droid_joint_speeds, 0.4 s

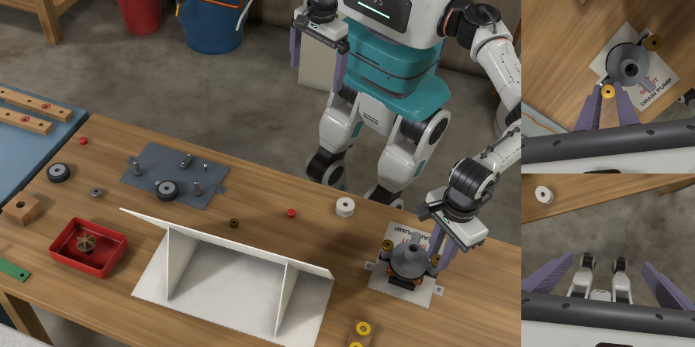R joints 113 13 -86 96 -67 96 -94, 374 6 1093, 0 0 -100, 0 -100 0, 128. L joints 80 56 -65 60 77 -101 163, 532 502 963, 0 0 -100, -31 -95 0, 24. Torso joints 365. Base. Camera 1295 718 2002, -48 -47 -74, -70 71 1

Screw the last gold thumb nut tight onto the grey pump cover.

[0.00, 0.00, 0.00, 0.00, 0.00, 0.00, 0.00, 0.00, -0.01, -0.01, 0.00, -0.01, 0.00, 0.02, -0.34, 1.00, 0.000, 0.000, 0.000, 0.000]
